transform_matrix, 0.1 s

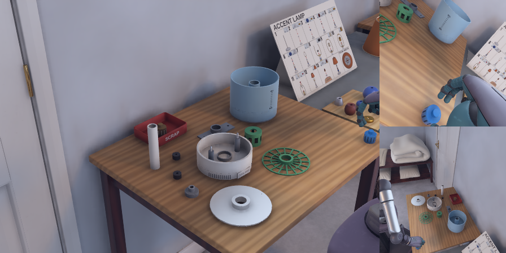R 313 -341 57, 0 0 -100, 100 0 0, 45, tips 15 17 124, 24 77 126, 6 77 125, -10 40 66, -21 39 60. Base. Camera -273 967 867, 63 -59 -52, -69 -72 -2
matrix: 0.004 1.000 0.000 0.313 1.000 -0.004 0.001 -0.341 0.001 0.000 -1.000 0.057; gripper: 0.045; thumb: 0.015 0.017 0.124; index: 0.024 0.077 0.126; middle: 0.006 0.077 0.125; ring: -0.010 0.040 0.066; little: -0.021 0.039 0.060
base: 0.000 0.000 0.000

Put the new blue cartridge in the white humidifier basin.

matrix: 0.004 1.000 -0.001 0.313 1.000 -0.004 0.001 -0.341 0.001 -0.001 -1.000 0.038; gripper: 0.037; thumb: 0.015 0.022 0.124; index: 0.024 0.073 0.125; middle: 0.006 0.073 0.125
